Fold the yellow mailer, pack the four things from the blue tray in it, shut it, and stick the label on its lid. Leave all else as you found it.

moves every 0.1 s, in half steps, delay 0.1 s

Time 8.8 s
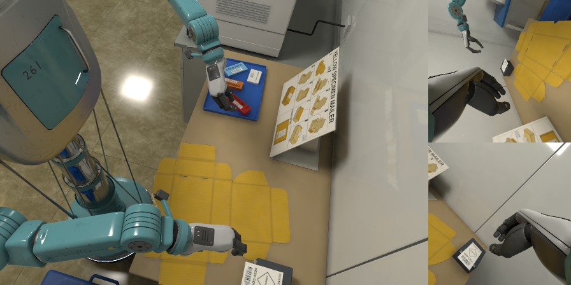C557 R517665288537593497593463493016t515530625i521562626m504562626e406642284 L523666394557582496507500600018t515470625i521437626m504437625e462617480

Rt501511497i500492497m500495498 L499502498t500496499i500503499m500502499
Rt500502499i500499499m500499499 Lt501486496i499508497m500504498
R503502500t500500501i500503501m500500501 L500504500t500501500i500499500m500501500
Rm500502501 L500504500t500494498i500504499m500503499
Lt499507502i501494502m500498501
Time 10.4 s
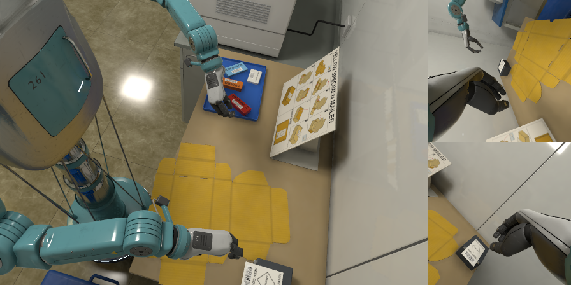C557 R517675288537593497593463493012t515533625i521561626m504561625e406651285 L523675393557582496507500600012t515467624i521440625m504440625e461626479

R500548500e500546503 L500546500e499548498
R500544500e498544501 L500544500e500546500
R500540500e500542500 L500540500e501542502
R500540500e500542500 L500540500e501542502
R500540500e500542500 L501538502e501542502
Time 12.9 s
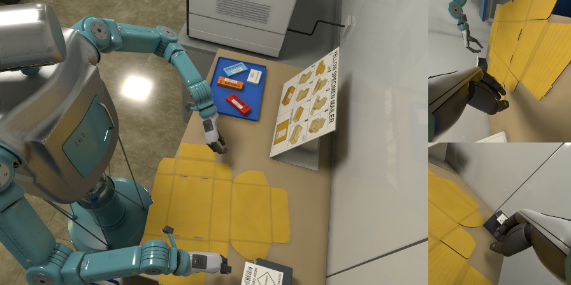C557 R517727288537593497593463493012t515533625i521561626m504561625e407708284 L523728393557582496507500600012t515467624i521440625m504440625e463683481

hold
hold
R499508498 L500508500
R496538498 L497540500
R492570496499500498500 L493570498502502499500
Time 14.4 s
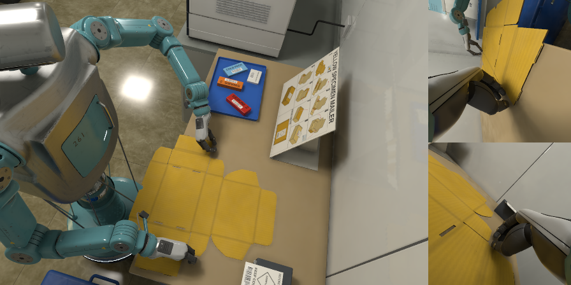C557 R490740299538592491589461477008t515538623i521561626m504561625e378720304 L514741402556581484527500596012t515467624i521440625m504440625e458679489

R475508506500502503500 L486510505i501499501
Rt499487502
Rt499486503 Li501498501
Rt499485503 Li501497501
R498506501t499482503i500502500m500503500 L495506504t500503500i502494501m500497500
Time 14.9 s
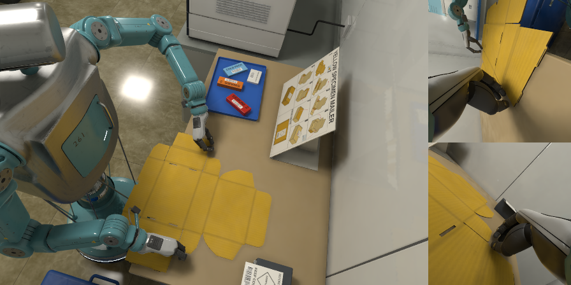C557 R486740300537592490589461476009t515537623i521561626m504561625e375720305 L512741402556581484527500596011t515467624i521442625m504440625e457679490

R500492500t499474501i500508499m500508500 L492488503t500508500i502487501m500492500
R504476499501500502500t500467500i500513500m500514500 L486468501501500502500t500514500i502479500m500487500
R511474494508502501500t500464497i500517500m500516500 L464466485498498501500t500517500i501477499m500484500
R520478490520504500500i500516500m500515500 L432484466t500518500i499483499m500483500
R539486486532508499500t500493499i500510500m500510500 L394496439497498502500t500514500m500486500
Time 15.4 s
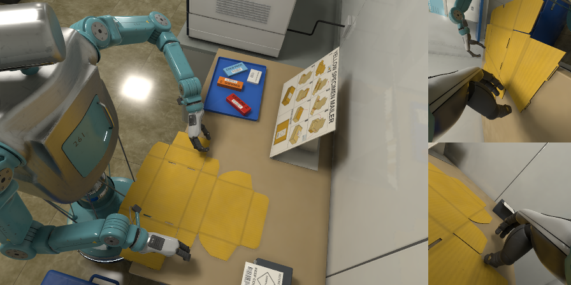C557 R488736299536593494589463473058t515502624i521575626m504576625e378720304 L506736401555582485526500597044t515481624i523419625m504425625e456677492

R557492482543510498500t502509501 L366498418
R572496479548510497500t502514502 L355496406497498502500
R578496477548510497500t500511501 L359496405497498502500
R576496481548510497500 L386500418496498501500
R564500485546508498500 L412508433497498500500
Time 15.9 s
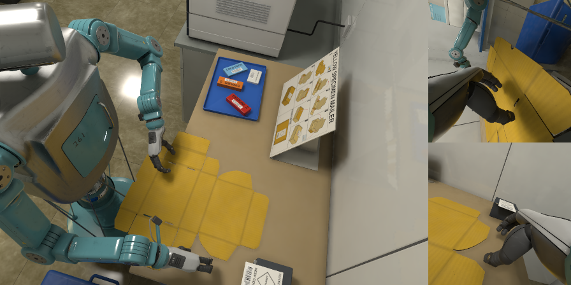C557 R507734295539586532585479452058t516509624i521583626m504583625e398718300 L468735376554583483524504597064t515493624i521413625m504414625e445701478

R544504492540506497500e536486481 L441522452
R525512496532504496500e514490475 L465534466
R511524502520502497500e500496483 L484538485
R506532508515496496500e497498492 L495534496
R511526524526484491500 L498528501
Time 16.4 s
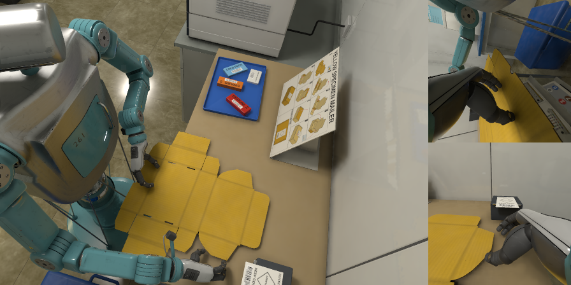C557 R514737296542575552583491446057t515510624i521583626m504583625e403715296 L460742368554582483524504597064t514493624i521413625m504414625e438710470

R516514538541474484500 L500518500
R520506543548470484500 L500510500t502500500
R524504545549470486500 L501504502498500501500
R526502548550472487500 L501502502
R522500546547474490500 L503498500t502500500
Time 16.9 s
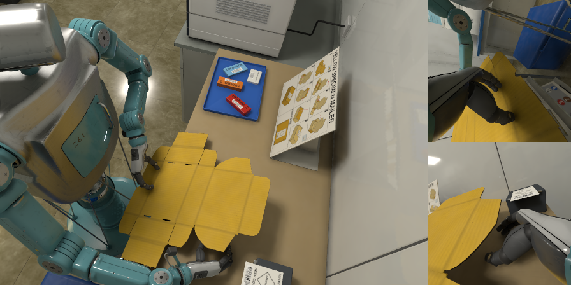C557 R518739307532543584594498465057t515510624i521583626m504583625e410712294 L459745368554583483524505597064t514493624i521413625m504414625e437710471

R513498530530484493500 L506480495
L513460488499500498500
R500500500 L520462470496500485500
R499500498500500500500 L527476450492498469500t499500500
L536488425486496455500
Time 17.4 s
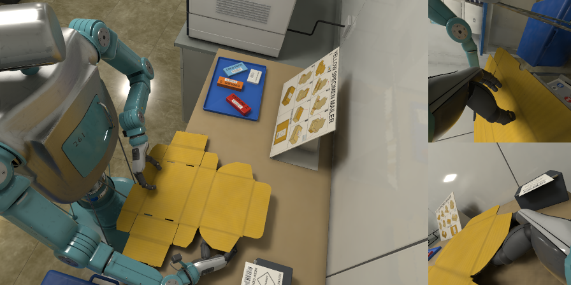C557 R521738313525526593597500474057t515510624i521583626m504583625e421708297 L464738362563576481524505597064t516493624i521413625m504414625e438712465

L541498414486496451500
Rt500501500 L538514437490498463500
L530530470493500480500
R501500502 L518538491
L506540501
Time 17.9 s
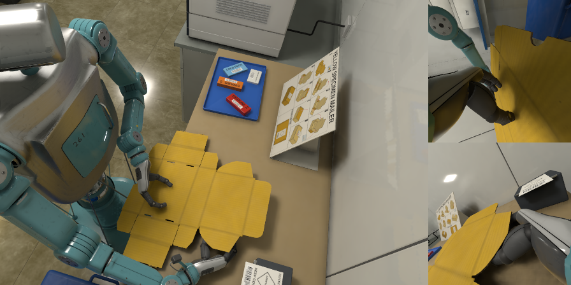C557 R520738313525526593597499474056t514511624i521583626m504583625e421708297 L473740348581554476524507597064t513493624i520414625m504414625e433717454

L504534502503500500500
Lt505500501
L505524504504500502500t507499501i504499501
Rt503499500 Lt508499501
Lt510499501i505499501
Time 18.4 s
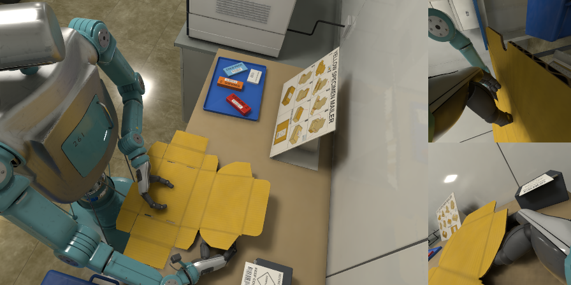C557 R520738313525526593597499474056t513511624i521583626m504583625e421708297 L473742348581552475524508597064t510493624i518414625m504414625e432718454

R500498500501498502500t504499500 Lt511499501i506499501
R488480514503492500500 Lt512499501
R473460530506486501500t504499500 Lt513499500
R460452540503480500500t504499500
R454452542498478501500t505498500 Lt514498500i506498501
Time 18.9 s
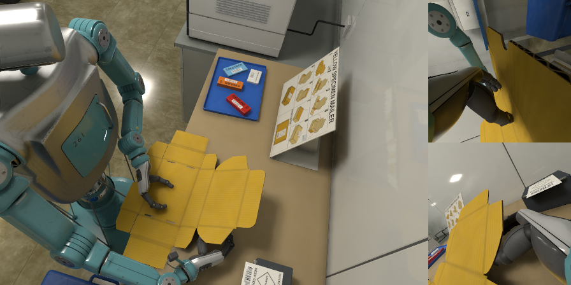C557 R515731318516523596599499483056t514512624i521583626m504583625e416710296 L473742348581552475525508597064t511494624i519415625m504414625e432717455

R447464540494478502500
R442476536491480502500t504497501 Lt515498501i507497501
R438490534484484502500 Li507497500
R435504534478488501500 Lt515497500i507497500
R438520527472490496500t501497500 L502528503t516497500
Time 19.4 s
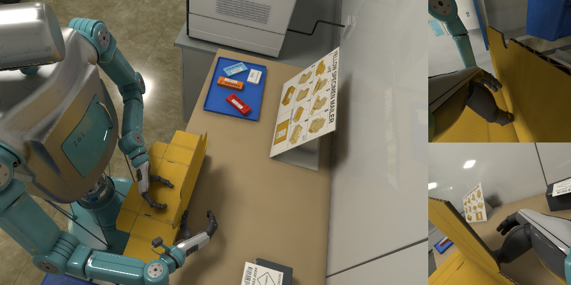C557 R500725327501534594600499499056t518511625i521583626m504583625e406713294 L473741348582552474525508596064t513493624i520414626m504414625e432717455

R445532524468492491500t499497500 Lt507496500i502499500m500501500
R460536517468494487500 Lt504492500i501503500m500502500
R474534512470494487500t496496499 Lt503492500
R488522504482496493500t495496499 Lt504494500i502502500
Rt492495499 Lt505497501i503502500
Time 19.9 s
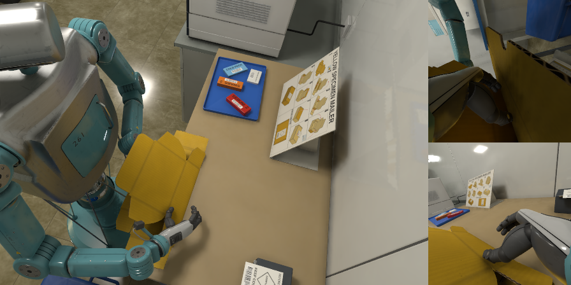C557 R488732331500557582599491506053t522514624i521583626m504583625e394715291 L473742348581552475525508597061t510491624i518414625m504415625e432717455

Rt490492500 Lt505499501m500499500
Rt488491500 Li504501501
Rt487490500 Lt506500501
Rt485489500 Lm500499500
Rt484489500 Li504500500
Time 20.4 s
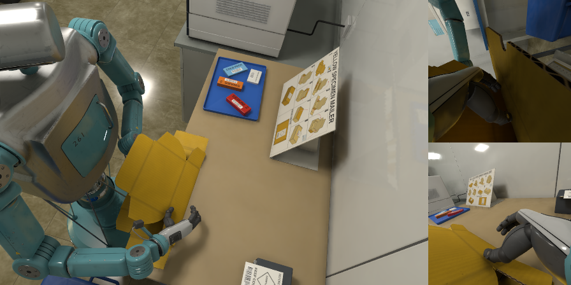C557 R488732332499558582599491507053t521515624i521583626m504583625e393715291 L473742348581552475525509597061t509491624i517415625m504415625e432718455

Rt483488499 Lt506501500
Rt483488499
Rt482487498
Rt482487498
Rt481487497
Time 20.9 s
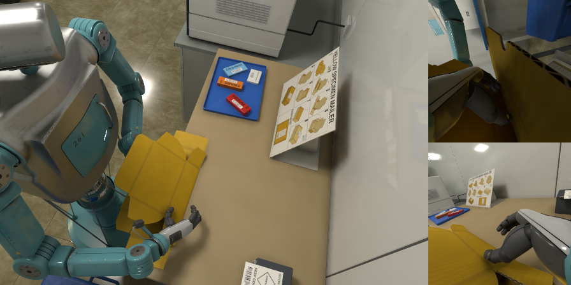C557 R488732332500557582599492506054t519514625i521583626m504583625e394715291 L473742348581552475525509597062t509491624i518414625m504414625e432718454

Rt480486497
hold
Rt481485497
R502516493500500500500t481484497
R521508482514506505500
R543502468528516511500t483484497
R557504460531522512500
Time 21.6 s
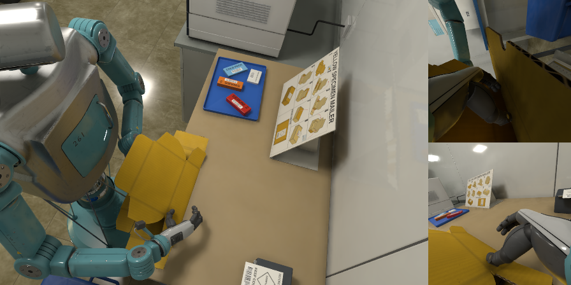C557 R491731330501551586600495503060t507508624i521583626m504583625e397715292 L473742348581552475525509597062t509491624i518414625m504414625e432718455

R560510453526524505500t495493498
R545518446512524503500t500499499
R523522438498524501500t505504501
R498516414488520501500t508506501
R478510397482516503500t511507502
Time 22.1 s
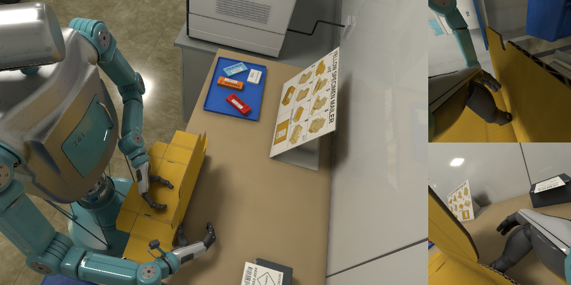C557 R502734318515539591599500483067t501500622i521583626m504583625e401714293 L473742348581552475525509597062t509491624i518414625m504414625e432718455

R473504400481512504500t510507502
R472502419485510504500t508506501
R457496450504504499500
R434492482521498494500
R402482506530496493500
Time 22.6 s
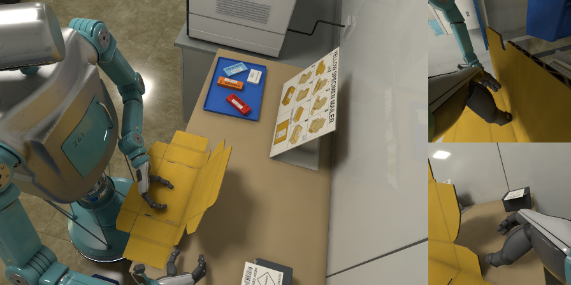C557 R494735296523549584596500473058t514510624i521583626m504583625e392712284 L473742348581552475525509597062t509491624i518414625m504414625e432718455

R386476518530496493500e398512531
R422484516519498496500
R473494508
hold
hold
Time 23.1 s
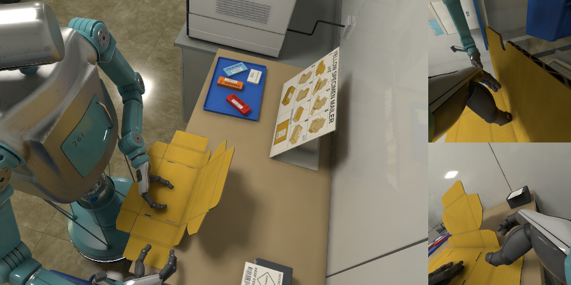C557 R474730299524531592597500475057t515511624i521583626m504583625e374714289 L473742348581552475525509597062t509491624i518414625m504414625e432717455

R502502499500498500500
hold
R472504509503500500500t500506500i500495500m500494500 L505508504
R418506524507502500500t500512500i500489500m500489500 L505486504
R381508534510502497500t500512500i500488500m500488500 L508472507510498517500
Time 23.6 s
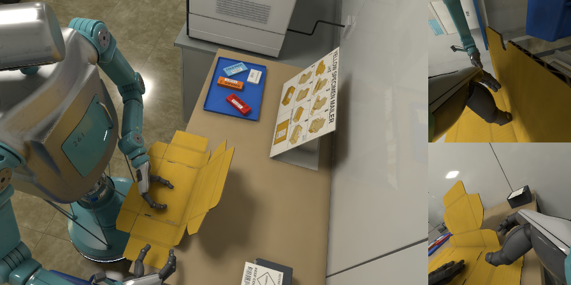C557 R469730300523530593597500475052t515513624i521580626m504580625e366714292 L473741348581554475524508597062t512491624i519414625m504414625e433717455

R376508538512502496500t500511500i500488500m500488500 L510470507515500544500i501500500
R386512535512502496500t500509500i500487500m500488500 L517480512521504564500t500501500m500499500
R398518531512502496500t500509500i500494500m500490500 L524488519524506575500
R407526532514502495500t500508500i500494500m500495500 L528490521524504579500t500501500
R417540540518504494500t500501500i500496499e455480554 L532492516526504581500t500501500
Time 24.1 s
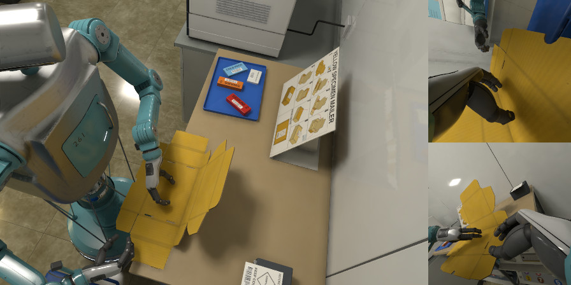C557 R441733308527521594596500473021t515527624i521564626m504563625e345710305 L476737352552584484524504597063t515492624i521414625m504414625e452710452

R433562548521506494500t501511497i499488497m500495498e472486539 L530502507521504564500
R453584558522506493500t500502500i500499500m500499500e493498518 L528522497508502534500
R474584565518506494500t501508498i500495499m500497499e509508508 L521538494503500510500
R495564564t500496502i501505502m500502501e512510503 L510540497501498502500
R514538572t500498501i500503501e507506500 L504538502
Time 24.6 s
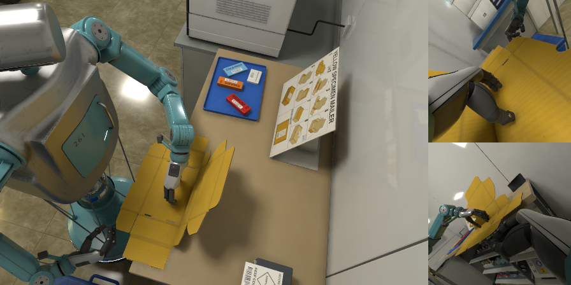C557 R426749322533502594594499467008t515535623i521557625m504560625e340707314 L481740353510599495525502597065t516494624i521414625m504413625e464703445

R528516594m500501501e501502504
R533504608e498500517 Lt499496501
R535498606e504504542 Lt498495501i500498501
R527482590495502504500e493496550 Lt498494501
R520456567488504507500 Li499498501
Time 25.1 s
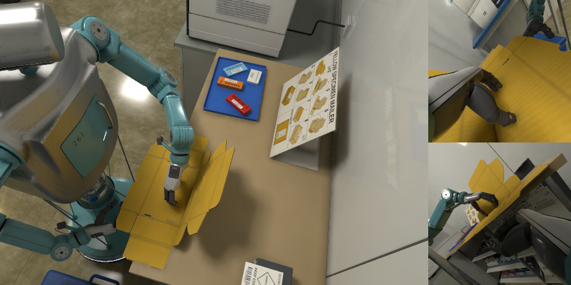C557 R432753349533502594594499467012t515533624i521560626m504560626e340708322 L481740353510599496524501597067t516496624i521415625m504413625e465702444

R517436540482508509500 Lt498493501
R522426516476510511500 L505538506
R538426504476508508500 Lt498492500i500497500
R557436500482502506500
R565456494488498504500i501501500e541524404
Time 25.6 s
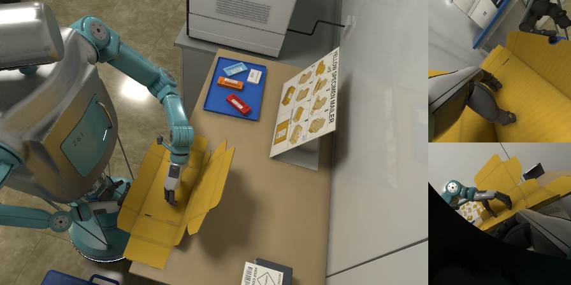C557 R437739357538520590592500461011t515533624i521560626m504560626e332701319 L481740353510599496524501597066t516495625i521414626m504413625e465702444

R565476486487498502500e544530462 Lt497492500
R564492485484496505500e541534524
R560508483479496508500m500504500 Lt497491501
R555524476476496511500
R539526478480498510500m500506501 Lt497491501
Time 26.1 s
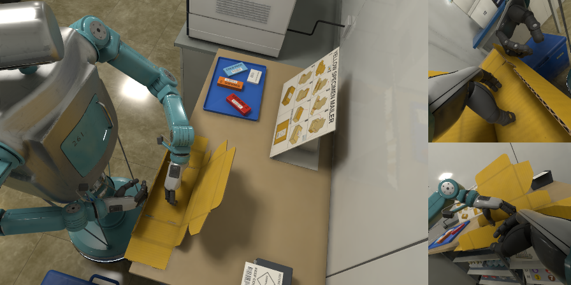C557 R453734355535536586593499463010t515533624i522560626m504557624e344710315 L482740353510599496524501597066t515494624i520413625m504413625e465702444

R520518487489498506500
R510512493m500507502
Li502500501
Rm499508502
Rm499508502 Li503500501
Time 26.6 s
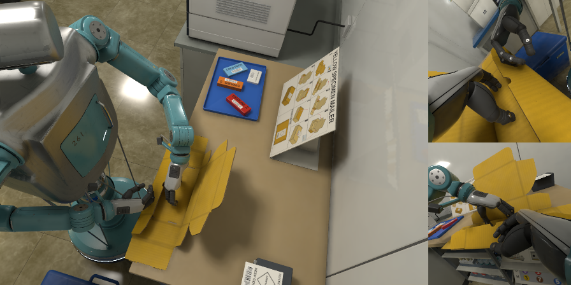C557 R456736353534543584593498464011t515533624i522560626m505558625e346711317 L482740353511599496523501597065t515493625i520413626m504413625e465702444

Rm499509502
Rm499509502 Lt498491500i503500500
Rm499510502 Li503500500
hold
Rm499510502 Li503501500
Rm499510502 Lt497491499
Rm499511502
Li503502500
hold
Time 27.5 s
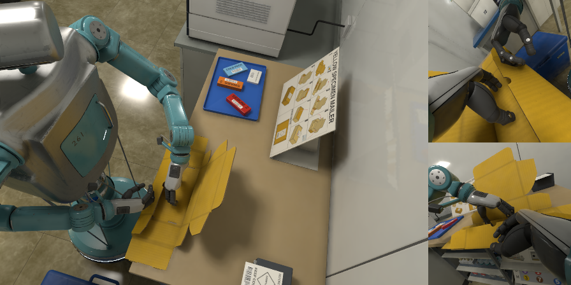C557 R456736353534544584593498464011t515533624i522560626m504559625e346711317 L482740353511599496523501597065t515493624i521412625m504413625e465702444

hold
Rm498511502
Li502503501
R492504493507496502500 Lt497490501
R468496491514490499500
R448496491519486496500 Li502504500
R438504491519486496500m500502501e472462406
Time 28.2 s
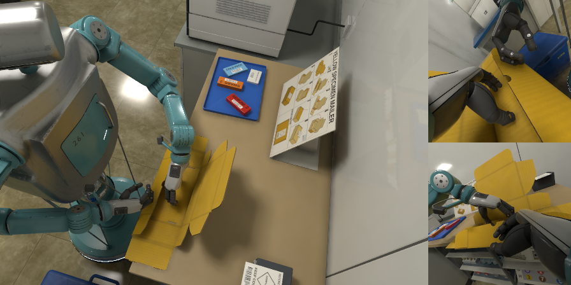C557 R453734353532539586594499466016t515533624i522560626m503568626e344710312 L482740353510599496523501597065t515494624i522412625m504413625e465702445

R439518486516488498500m500499500e473464440
R442528479511490502500m501497500e469470486 Lt497489500
R458522481507494500500m501493499e474482509 Lt497488500
R483510490m501493499e489494508 Li501503501
Rm501494499e498500501
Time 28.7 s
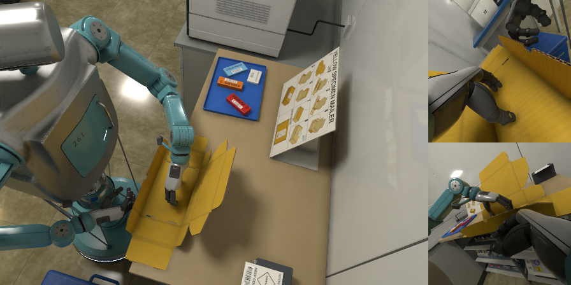C557 R437737349524528593597499475015t515533624i522560626m503567627e336701300 L482740353511599497523501597066t515494624i522413625m504413625e465703444

Lt497488500
Li501504501
hold
Lt497487500
R503502498 Li501504500
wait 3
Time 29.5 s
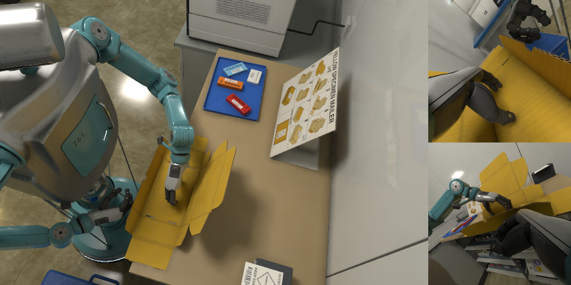C557 R437737349524528593597499475012t515533624i522560626m504561626e336701300 L482740353510599496523501597065t515494624i521413626m504413625e465703444

R494498459500496500500t500497500i500503500m500503500 Lt497486500
R486494421500492500500t500491500i500509500m500509500
R484494409501492502500t500486500i500514500m500514500
R488496417501494502500t500482500i500517500m500516500 Lt497486499
R495500424500496500500t500485500i500515500m500515500
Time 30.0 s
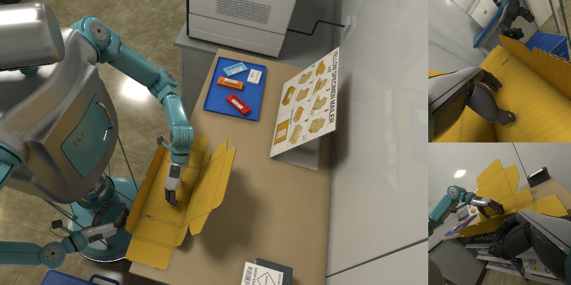C557 R433736334520528594598500480032t515523624i522571626m504571626e335698294 L482740353510599496523501597065t515494625i521413625m504413625e465703444

R510500433 Li500505500
R545494454
R576488481t500498500
R584488509
R578492534m500501499 Lt497485500
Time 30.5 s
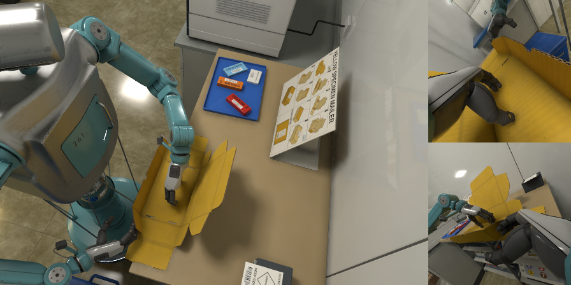C557 R443734322518528594598499481056t515511624i521582626m504583626e342700287 L482740353510599496523501597066t515494624i521413625m504413625e465703445

R553498560e541520492
R523502578i500502500
R491508574i500502500 Lt498485500
R476508561
R479508536m500500501 Lt498484500i501506501
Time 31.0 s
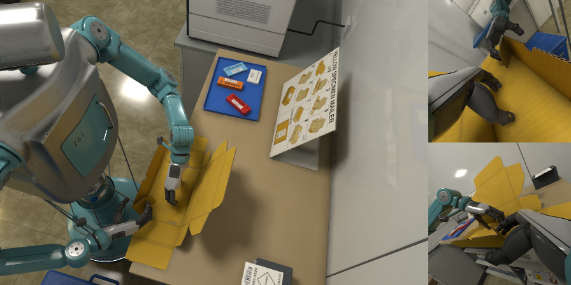C557 R449734341519528594598499481058t515511624i521583626m504584625e348704287 L482740353510599496523501597065t515494624i521413625m504413625e465703444

hold
Ri500499500m500499501
R508502494 Li502506500
R532506473
R558510454m499499500 Lt498484499
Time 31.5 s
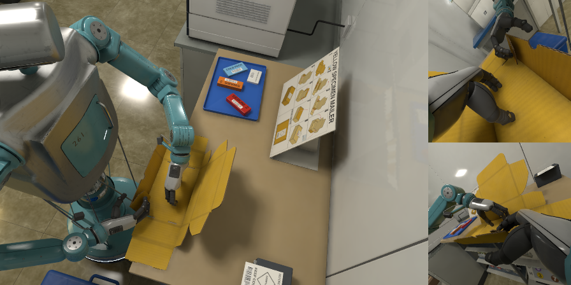C557 R450735340519528594598499481057t515511624i521583626m504583626e349705288 L482740353511599496523501597065t515493625i521413625m504413625e465703445

R564508452 Li501507500
R552506459 Li501507500
R514504452
R485500434m501500500
R490494417497500502500t500502500
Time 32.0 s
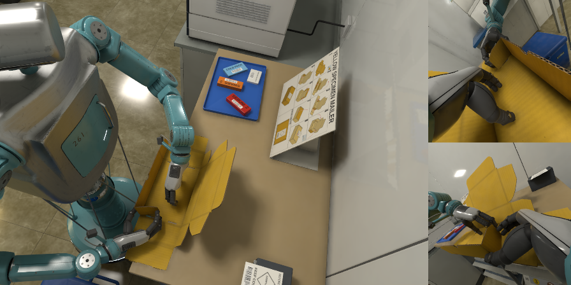C557 R457736326519528594598499481058t515510624i521583626m504583626e356706284 L482740353510599496523501597065t515493624i521413625m504413625e465703444

R516486408492500503500
R552478406485500504500
R577476410478500504500 Lt498483499i501508501
R592478419469500506500e584466429
R600484433464500509500
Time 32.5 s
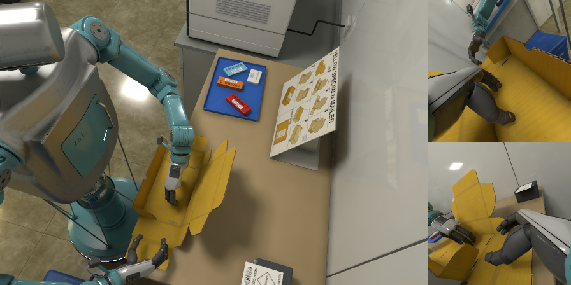C557 R471731303517544588598499482057t515511624i521583626m504583626e369700269 L482740353510599496523501597065t515493624i521413625m504413625e465703445

R616500448468500507500
R628516467475502504500
R614524492484502502500
R584526515494502502500
R549526546518500497500 Li500508500
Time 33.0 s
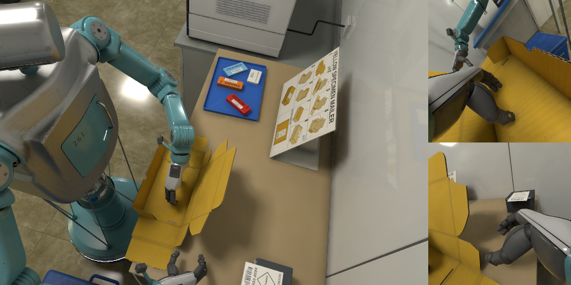C557 R498733296515560579598500482057t515511624i521583626m504583626e393699267 L482740353510599496523502597065t515493624i521413626m504413625e465702445

R519522566540500493500
R486514555549502498500
R459508538546504505500 Li501509500
R446500545531502512500
R451494564515500516500 Lt499483500
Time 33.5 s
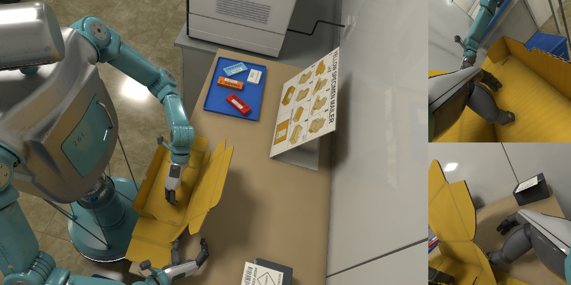C557 R494735311516529595598508481055t515512624i521583626m504583626e393708279 L482740353510599496524501597065t515493624i521413626m504413625e465702445

R484496579504500512500t500498500
R518502581
R548510564 Lt500484499
R560516543t501498500 Lt500484499
R543514520 Li500508499
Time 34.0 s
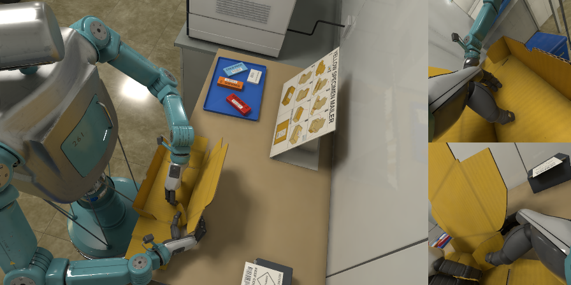C557 R498736329514527595597514482058t515510624i521583626m504583626e397711283 L482740353510599496524501597064t515492624i521413626m504413625e465702444

Rt501500500
hold
R499502496
R480498490499500496500t500502500 Lt501486500i501506501
R456494481500500493500e449498478
